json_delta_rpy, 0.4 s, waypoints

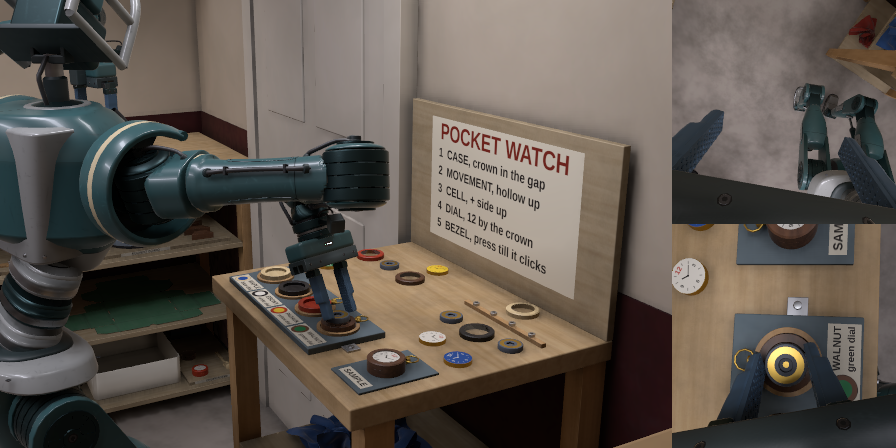R 314 -338 46, -2 -42 -91, -100 5 0, 38. L 264 322 289, 0 0 -100, 0 -100 0, 110. Base. Camera -551 -1231 564, 67 69 -29, 72 -70 -1

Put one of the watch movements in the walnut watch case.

{"right": {"position": {"x": 0.3, "y": 0.0, "z": -6.6}, "rotation": {"roll": 0.1, "pitch": -0.1, "yaw": 0.2}, "grip": 0.25}, "left": {"position": {"x": 0.0, "y": 0.1, "z": -0.1}}}
